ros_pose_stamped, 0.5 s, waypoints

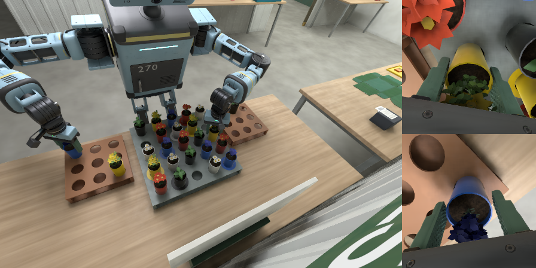R 319 -451 49, 0 0 -100, -56 -83 0, 59. L 462 154 49, 0 1 -100, -56 -83 0, 50. Base. Camera 923 -218 708, -55 35 -76, 44 89 10
right_pose: {position: {x: 0.3189, y: -0.4508, z: 0.0488}, orientation: {x: 0.957, y: -0.292, z: -0.002, w: 0.001}}
right_gripper: {position: 0.0586}
left_pose: {position: {x: 0.4617, y: 0.1536, z: 0.0490}, orientation: {x: -0.956, y: 0.294, z: 0.003, w: 0.003}}
left_gripper: {position: 0.0497}
base: {forward: 0.0000, left: 0.0000, turn_left: 0.000}

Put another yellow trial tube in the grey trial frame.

right_pose: {position: {x: 0.3182, y: -0.4507, z: 0.0421}, orientation: {x: 0.956, y: -0.292, z: 0.000, w: 0.001}}
right_gripper: {position: 0.0546}
left_pose: {position: {x: 0.4611, y: 0.1536, z: 0.0430}, orientation: {x: -0.956, y: 0.294, z: 0.002, w: 0.003}}
left_gripper: {position: 0.0667}
